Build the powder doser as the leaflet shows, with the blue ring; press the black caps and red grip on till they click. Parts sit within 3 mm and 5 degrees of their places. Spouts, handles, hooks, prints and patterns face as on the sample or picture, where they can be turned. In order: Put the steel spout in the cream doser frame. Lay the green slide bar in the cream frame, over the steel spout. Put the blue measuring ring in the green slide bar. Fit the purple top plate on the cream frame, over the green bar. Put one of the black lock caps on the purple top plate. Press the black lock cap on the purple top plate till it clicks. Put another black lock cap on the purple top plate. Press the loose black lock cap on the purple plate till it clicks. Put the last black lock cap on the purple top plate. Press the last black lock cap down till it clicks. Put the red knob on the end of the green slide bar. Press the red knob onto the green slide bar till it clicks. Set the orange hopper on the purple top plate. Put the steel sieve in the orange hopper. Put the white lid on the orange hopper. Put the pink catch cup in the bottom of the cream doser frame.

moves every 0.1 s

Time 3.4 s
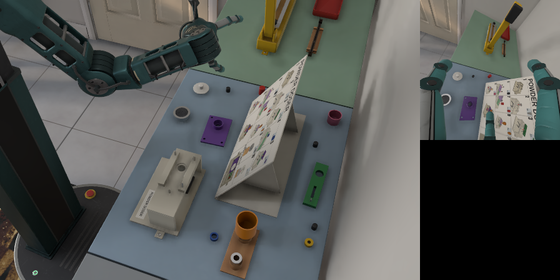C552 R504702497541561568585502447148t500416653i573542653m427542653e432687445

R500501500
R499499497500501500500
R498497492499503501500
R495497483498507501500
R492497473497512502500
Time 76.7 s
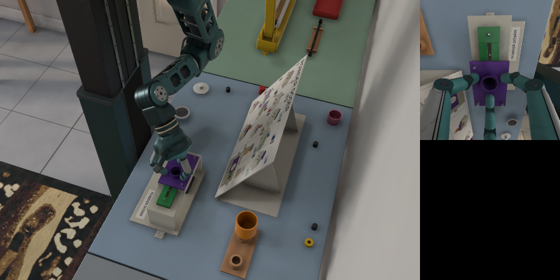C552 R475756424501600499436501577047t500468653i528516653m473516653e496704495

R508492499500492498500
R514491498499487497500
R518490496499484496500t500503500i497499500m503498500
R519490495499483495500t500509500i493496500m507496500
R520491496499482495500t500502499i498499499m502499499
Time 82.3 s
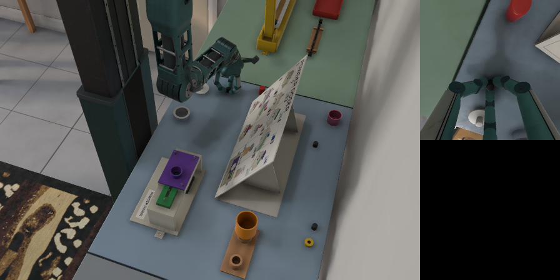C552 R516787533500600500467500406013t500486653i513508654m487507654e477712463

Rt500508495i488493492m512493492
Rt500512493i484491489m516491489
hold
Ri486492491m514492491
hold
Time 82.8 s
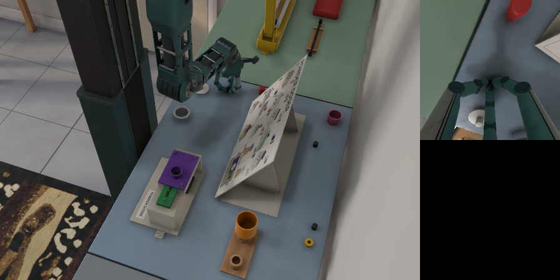C552 R516787533500600500467500406010t500487652i512507652m489507652e477712463

hold
R500494500
R501486499
R502475494501502501500
R504465488503504501500
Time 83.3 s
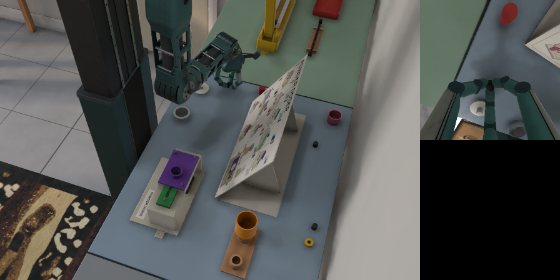C552 R517778532499600501465501406010t500487652i512507651m488507651e476712461

R508459479504506502500
R511459471505509503500
R513461466506511504500
R514464463506512505500
R514466462507512506500
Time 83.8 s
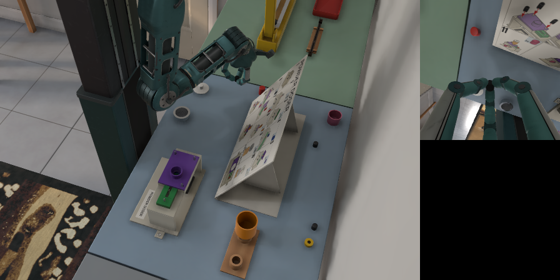C552 R523757515494599513448508415010t500487652i512507651m488507651e465710454

R515467460507512506500
R516469459506513506500
R516471458506513507500
R515472456506513508500
R513473454505514508500
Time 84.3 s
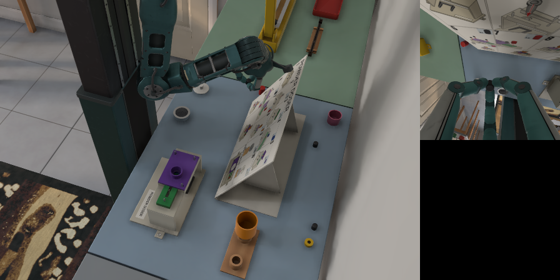C552 R530740493487595529428511431010t500487652i512507651m488507651e462710463

R510476453504515508500
R505479452503516508500
R499484452502517508500
R493490453500517508500
R487498455498517507500i487491492m513491492
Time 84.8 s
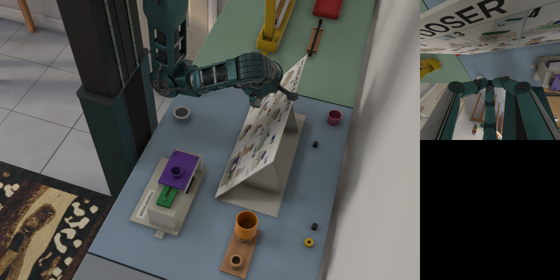C552 R530730470485592537411504454010t500487652i512507651m488507651e472711468

R480505457497518505500
R472513461495518504500
R466519465493517503500
R463524469492516501500i487491492m513491492
R461526472492516501500t500512493i487491492m513491492
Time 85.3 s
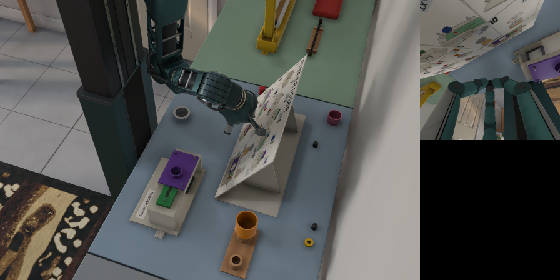C552 R512738449493594533401497488010t500487652i512507651m488507651e469710479

R461525475492517501500i487491492m513491492
R462523478491517501500i487491492m513491492
R464520482491517501500t500511494i487491492m513491492
R465517485492517501500i487491492m513491492
R467513490492517502500i487491492m513491492
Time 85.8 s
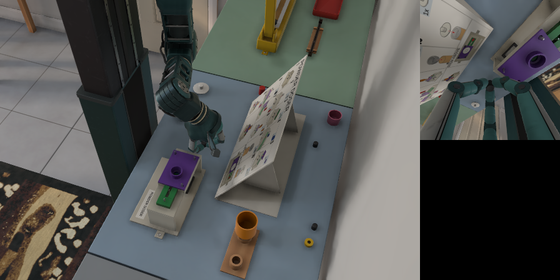C552 R493748439501598520402497520010t500487651i512507651m488507652e479706494

R469508494492517503500i487491492m513491492
R472503500492516503500i487491492m513491492
R476500504493516503500i487491492m513491492
R479499506494515503500i487491492m513491492
R482499506494513502500i487491492m513491492
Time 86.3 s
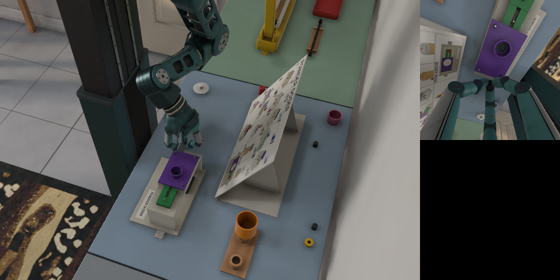C552 R480748440501600507412498548010t500487651i512507651m488507652e499702498

R485501506495511502500i487491492m513490492
R487504505496509501500i487491492m513490492
R490507504497507501500i487491492m513490492
R493510503498505501500i487491492m513490492
R496510502499503501500i487491492m513490492
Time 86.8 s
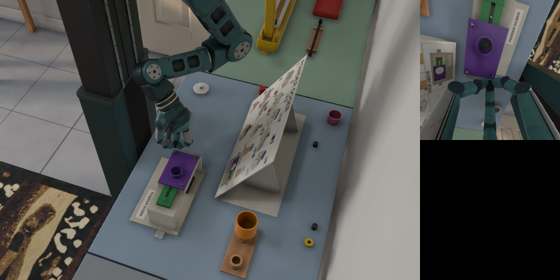C552 R475750442500600500420500560010t500487651i512507651m488507652e514699490

R498508501i487491492m513490492
Ri487491492m513490492
Ri487491492m513490492
Ri487491492m513490492
Ri487491492m513490492
Ri487491492m513490492
Ri487491492m513490492
Ri487491492m513490492
Ri487491492m513490492
R499502500i487491492m513490492
R499507500i487491492m513490492
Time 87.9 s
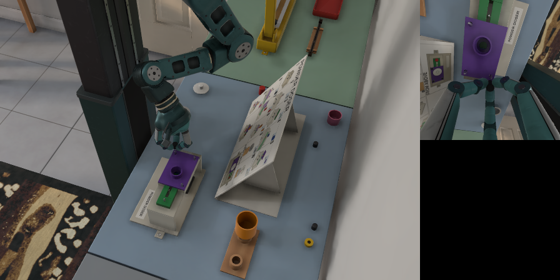C552 R474752442499600500420500560010t500487651i512507651m488507652e515699489

R498511500i487491492m513490492
R499513499i487491492m513490492
R499513499i487491492m513490492
R500511500i487491492m513490492
R500510500i487491492m513490492
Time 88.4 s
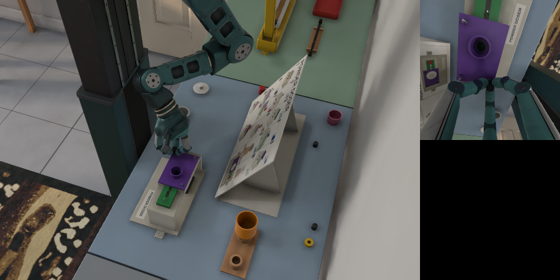C552 R474758442500600500420500560010t500487651i512507651m488507652e515699489

Ri487491492m513490491
Ri487491492m513490491
Ri487491492m513490491
Ri487491492m513490492
Rt500509495i490493494m510492494
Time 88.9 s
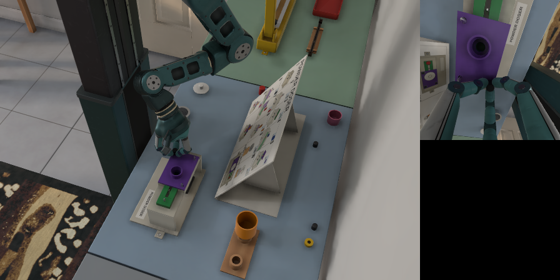C552 R474759442500600500420500560010t500487651i512507651m488507651e515699489

Rt500503498i497498498m503497498
R500500500t500499500i501500500m499500500
Rt500499500
R500500500t500498500i501501500m499501500
Rt500498500i502501500m498501500
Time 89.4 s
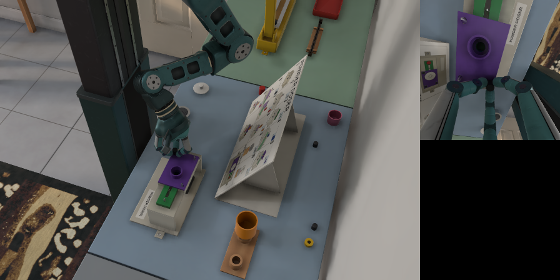C552 R474759442499600500420500560014t500485651i514508652m486508652e515699489

R500500500t500494500i505503500m495503500
R500497500t500494501i505503500m495503500
R500493500t500501501i498499500m502499500
R499491501500500499500t500503501i497498501m503498501
R499491501t500504500
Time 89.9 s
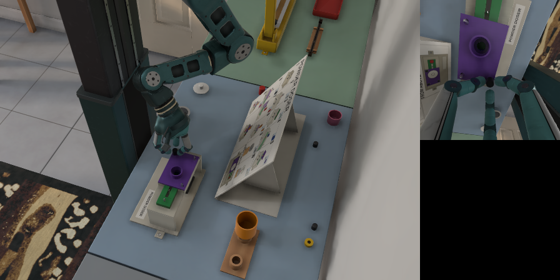C552 R474756442500600500420500560021t500481652i516509652m484509652e515699488

R500494500t500505500i496498500m504498500
R500497499t500505500i495497500m505497500
Rt500505500i495497500m505497500
R500501500t500505500i495497500m505497500
Rt500505500i495497500m505497500
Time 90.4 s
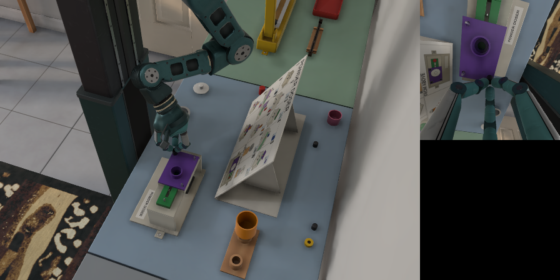C552 R473754442500600500420500560007t500488652i510506653m490506653e515700487

R500502500t500505500i495497499m505497499
R500503500t500505500i496497499m504497499
R500503500t500504498i494497497m506496497
R500505500t500505497i493496496m507496496
R500507500
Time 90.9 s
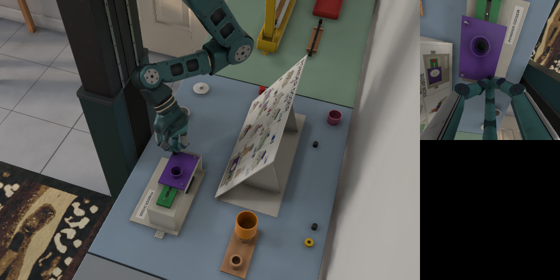C552 R473754442500600500420500561000t500492653i507504653m493504653e515700487

R500509500t500505498i493496497
R500512500
R501515499t500507497i490494495m509495496
R501517499
R502517499i489494494m510494496
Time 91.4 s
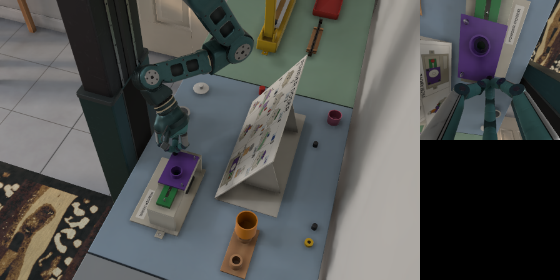C552 R473755442500600499420500560000t500492653i507504654m493504652e515699488

R500501498t500509496i488493493m511494495
Rt500509495i487493492m512493494
Rt500509495m512493493
Rt500510495i486492492m513493493
Rt500511494i486492491m514492492
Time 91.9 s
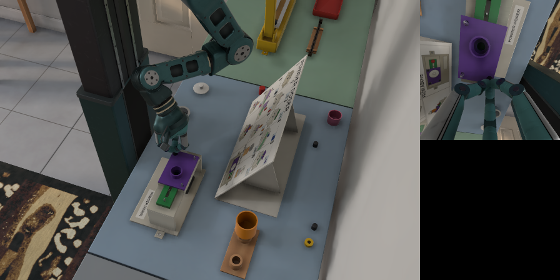C552 R473755442500600500420500561000t500493653i506504653m494503652e515700488

R501501500t500512494i484491490m515491491
R502496501499500500500t500507497i491495495m509495496
R503493499499499500500t500504498i494496496m505497497
R505494494499497500500t500497498i500500497m499500498
R509497487500494500500t500489499i508505499m491505499
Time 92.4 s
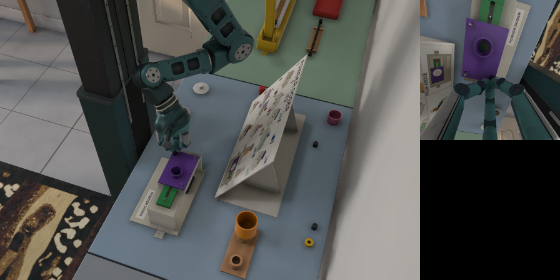C552 R475753441500600499419501559000t500492653i507504653m493504653e514699489

R514498479500491499500t500486500i512507500m487507500
R519499473499489498500i511506501
R524500467498486497500t500495500
R529500461498483497500t500499500m498501500
R532500457498482497500i500500499
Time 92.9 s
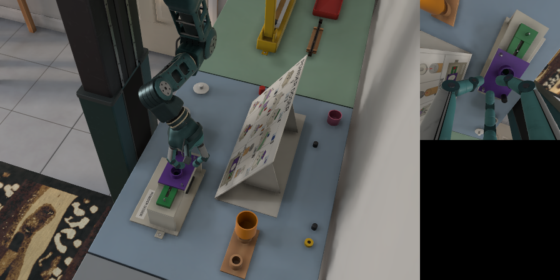C552 R486752426503600498408504539027t500478652i519511653m481511653e488705495

R532500457498482497500
R532500457498482496500
R531501458498482496500
R531501458497482497500i500500501
R531501457497482497500
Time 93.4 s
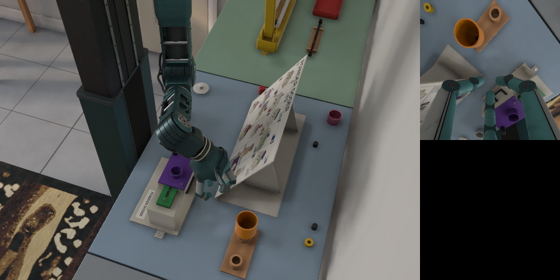C552 R501751405509600497401509510026t500478653i518510652m481511652e478711469

R530500459497482497500
R529500461496482497500
R527501464496482497500
R525501467496482497500
R524501471496482497500
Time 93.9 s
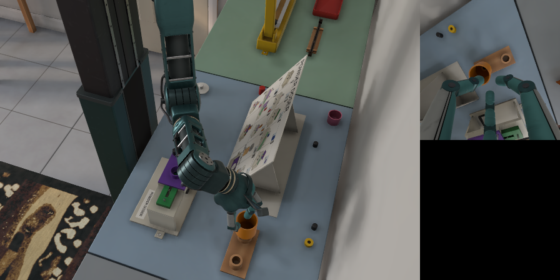C552 R518751382515599495405513472026t500478653i518510653m481511652e482709444

R523501474496483498500
R521501476495483498500
R519502478495483498500
R518502481495482499500
R518501483495482499500
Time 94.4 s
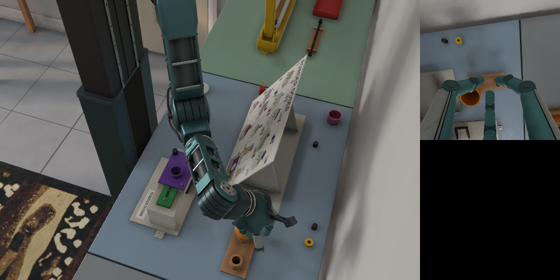C552 R530752369520598493420512441026t500478653i518510653m481511652e488702427

R517501485495483499500
R516502487495483499500
R515502489494483499500
R514502490494483499500
R513502492494483499500
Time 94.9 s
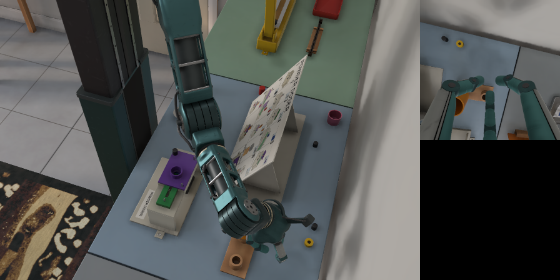C552 R538752362525596490443506418026t500478653i518510653m481511652e494695416

R512501493494483499500
R511502494494483500500
R511502495494483500500
R510502497493483500500
R510502498493483500500
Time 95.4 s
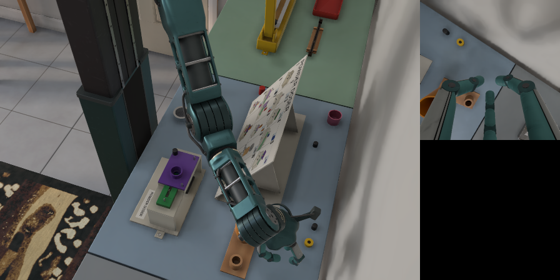C552 R545752359529595488472496404026t500478653i518510653m481511652e499689410

R509502500493483500500
R508502501493483501500
R508503501493484501500
R508503502493484501500
R507503503493484501500
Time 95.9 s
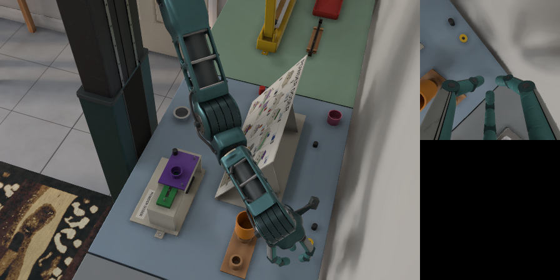C552 R549753359532593485504483402026t500478653i518510653m481511652e504687410

R506502505493484501500
R504502504494488500500
hold
hold
hold
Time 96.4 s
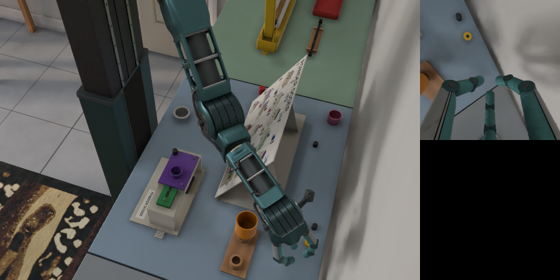C552 R551753361535592483520475405026t500478653i518510653m481511652e505688412

R503502502497493501500
R505502505494486501500
R505503507492484502500
R505503507492484502500
R506503507492484502500
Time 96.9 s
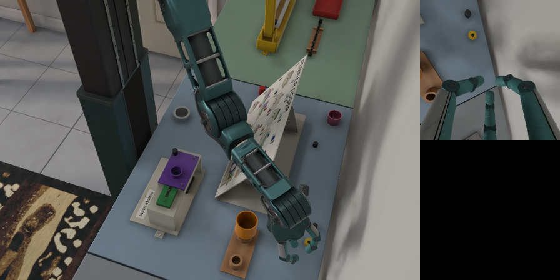C552 R553754363536591481541466415026t500478653i518510653m481511652e506690416

R506503507492484502500
R505503507492484502500
R505504507492484503500
R505504507492484503500
R506504507492484503500
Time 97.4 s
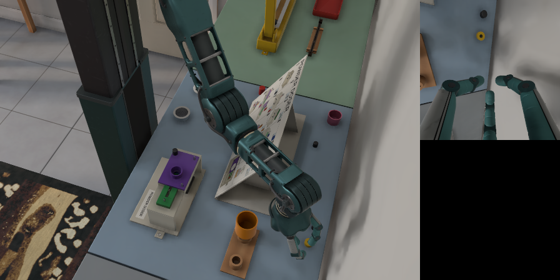C552 R556755367538590479565458437026t500478653i518510653m481511652e508694422

R505504507492484503500
R505504507493484504500
R505505507493484504500
R506504507492484504500
R506505508492484504500
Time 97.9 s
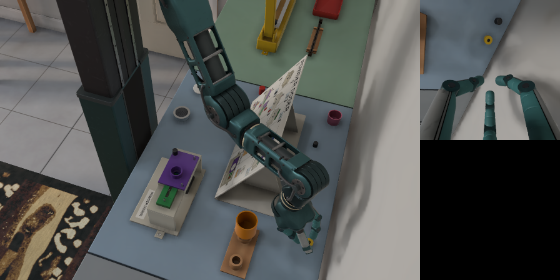C552 R559757371538590478583456467026t500478653i518510653m481511652e509697428

R505505508493484504500
R505505507493484505500
R505506507493484505500
R506506507494484505500
R506506508494484505500
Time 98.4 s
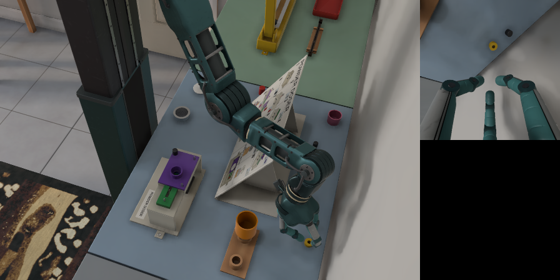C552 R562759375537590479592462499026t500478653i518510653m481511652e510699433

R505506508494484506500
R505507508494484506500
R505507507495483506500
R505507508495483506500
R505507508496484506500
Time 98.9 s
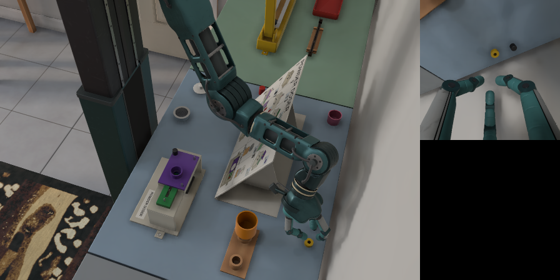C552 R564762378534592480592472528026t500478653i518510653m481511652e511700438

R506508508496484506500
R506508507496484506500
R505508508496484507500
R505509508497483507500
R505509508498483507500
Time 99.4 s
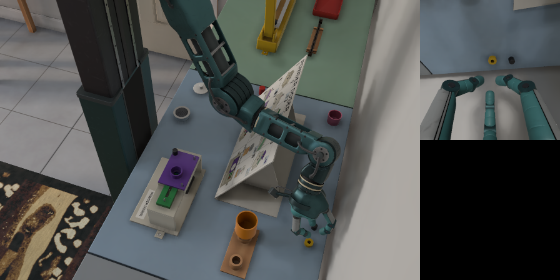C552 R568766383527595483579488559026t500478653i518510653m481511652e512701441

R505509508498484507500
R505509508499484507500
R505509507499484507500
R505509507499483507500
R505509508500483507500
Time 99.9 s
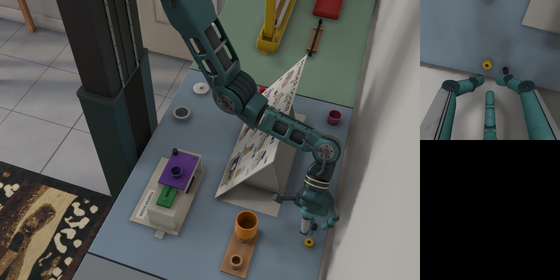C552 R570770387519597488561498579026t500478653i518510653m481511652e515700442

R505509508500483507500
R506509508500483506500
R505510508501483506500
R505510507501484506500
R505510507501484505500
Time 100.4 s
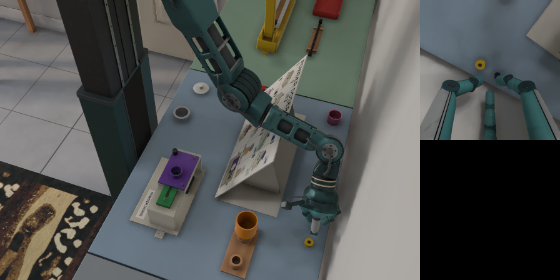C552 R572776392508599494530503595026t500478653i518510653m481511652e518699442

R505509507501485505500
R504508506502486504500
R504507505502488503500
R503507504501491503500
R503505503501493502500
